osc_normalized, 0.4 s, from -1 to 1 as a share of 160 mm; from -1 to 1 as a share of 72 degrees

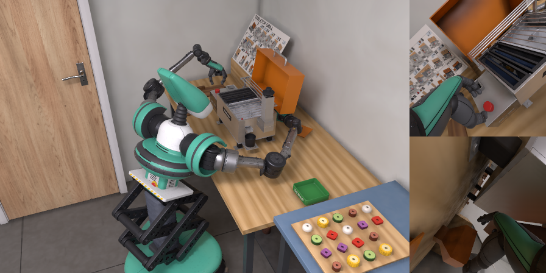R 760 -128 97, 87 48 -10, -48 87 0, 96, tips 15 -12 123, 24 106 124, 6 106 125, -10 40 66, -21 39 60. L 607 219 210, -2 -2 -100, -82 58 1, 41, tips 15 -19 124, 24 -74 126, 7 -75 125, -10 -40 66, -22 -39 60. Base. Camera -807 -1211 1265, 55 60 -58, 72 -69 -4

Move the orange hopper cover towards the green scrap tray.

[0.039, 0.021, 0.000, 0.000, 0.000, 0.000, -1.00, 0.000, 0.000, 0.000, 0.000, 0.000, 0.000, 0.000, 0.000, 0.000, 0.000, 0.000, 0.000, 0.000, 0.000, 0.000, 0.000, 0.000, 0.000, 0.000, 0.000, 0.000, 0.16, 0.000, 0.000, 0.000, 0.000, 0.000, 0.000, 0.000, 0.000, 0.000, 0.000, 0.000, 0.000, 0.000, 0.000, 0.000, 0.000, 0.000, 0.000]
